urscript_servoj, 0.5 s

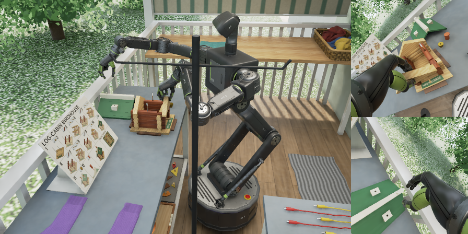R joints 96 55 -79 64 82 -67 11, 630 -423 230, 2 5 -100, 100 -1 2, 37, tips 15 21 124, 23 72 125, 7 73 125, -10 40 66, -21 39 59. L joints 76 14 -64 121 54 -101 61, 387 -52 188, -1 1 -100, -86 52 1, 18, tips 16 -31 124, 24 -64 125, 7 -64 125, -10 -43 56, -22 -42 51. Torso joints 386. Base. Camera 881 1273 942, -32 -79 -53, -92 39 -3
servoj([1.6702, 0.9619, -1.3806, 1.1233, 1.4268, -1.1739, 0.1897]) # right
rq_move(157) # right
set_thumb([0.015, 0.021, 0.124]) # right
set_index([0.023, 0.072, 0.125]) # right
set_middle([0.007, 0.073, 0.125]) # right
set_ring([-0.010, 0.040, 0.066]) # right
set_little([-0.021, 0.039, 0.059]) # right
servoj([1.3288, 0.2398, -1.1224, 2.1032, 0.9361, -1.7612, 1.0599]) # left
rq_move(207) # left
set_thumb([0.016, -0.031, 0.124]) # left
set_index([0.024, -0.064, 0.125]) # left
set_middle([0.007, -0.064, 0.125]) # left
set_ring([-0.010, -0.043, 0.056]) # left
set_little([-0.022, -0.042, 0.051]) # left
set_torso([0.386])
set_base([0.000, 0.000, 0.0000])

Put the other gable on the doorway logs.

servoj([1.6725, 0.9606, -1.3808, 1.1247, 1.4256, -1.1766, 0.1920]) # right
set_index([0.023, 0.073, 0.126]) # right
set_little([-0.022, 0.039, 0.060]) # right
servoj([1.4411, 0.1152, -1.2464, 1.9390, 0.9444, -1.6556, 1.1256]) # left
rq_move(248) # left
set_thumb([0.018, -0.057, 0.114]) # left
set_index([0.022, -0.052, 0.121]) # left
set_middle([0.006, -0.051, 0.119]) # left
set_ring([-0.011, -0.043, 0.056]) # left
set_little([-0.021, -0.041, 0.052]) # left
set_torso([0.385])
set_base([0.000, 0.000, 0.0002])
